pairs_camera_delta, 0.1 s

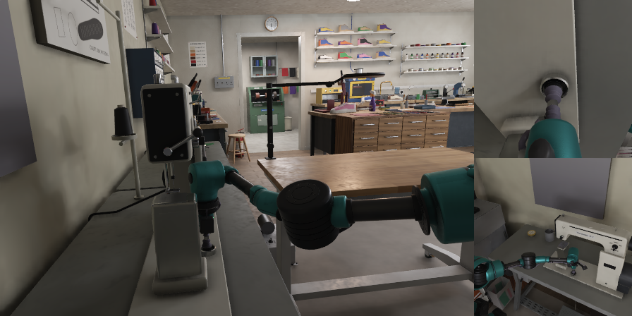R -76 222 780, 1 97 23, 98 -6 18, 0. Camera 407, -4 -98 -21

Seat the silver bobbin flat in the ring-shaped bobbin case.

position x=+1 y=+5 z=+2 rotation rx=+0.0 ry=+0.0 rz=+0.0 grip=+40
